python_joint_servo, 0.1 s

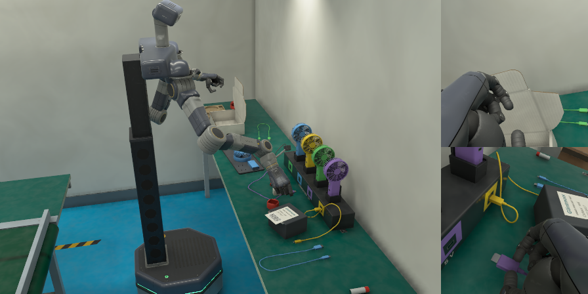R joints 67 58 -112 75 14 -68 137, 506 -454 50, 36 -1 -93, 2 -100 2, 5, tips 19 32 107, 19 59 108, 6 45 62, -10 43 56, -22 42 51. L joints -26 -20 80 137 54 -74 -4, 351 349 305, 44 -16 -88, -86 -34 -37, 17, tips 17 -25 106, 17 -70 108, 6 -44 74, -10 -40 66, -22 -39 59. Torso joints 694. Base. Camera -78 -1961 1051, 16 89 -43, 98 -20 -4
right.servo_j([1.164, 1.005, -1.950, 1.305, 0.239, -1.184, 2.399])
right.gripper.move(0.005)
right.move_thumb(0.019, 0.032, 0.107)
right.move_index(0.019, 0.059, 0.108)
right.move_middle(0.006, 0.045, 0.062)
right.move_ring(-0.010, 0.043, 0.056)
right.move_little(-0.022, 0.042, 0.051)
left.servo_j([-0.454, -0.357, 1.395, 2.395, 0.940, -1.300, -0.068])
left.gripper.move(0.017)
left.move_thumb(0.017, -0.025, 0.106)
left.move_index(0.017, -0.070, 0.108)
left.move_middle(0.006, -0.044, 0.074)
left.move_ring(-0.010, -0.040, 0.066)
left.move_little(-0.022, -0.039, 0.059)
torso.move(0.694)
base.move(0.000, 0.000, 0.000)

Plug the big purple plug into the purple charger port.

right.servo_j([1.075, 0.991, -1.913, 1.195, 0.255, -1.165, 2.370])
right.gripper.move(0.000)
right.move_thumb(0.019, 0.037, 0.105)
right.move_index(0.020, 0.052, 0.104)
right.move_ring(-0.011, 0.043, 0.056)
right.move_little(-0.022, 0.042, 0.050)
left.servo_j([-0.452, -0.358, 1.394, 2.396, 0.942, -1.300, -0.069])
left.move_thumb(0.016, -0.024, 0.106)
left.move_ring(-0.010, -0.040, 0.065)
left.move_little(-0.021, -0.039, 0.059)
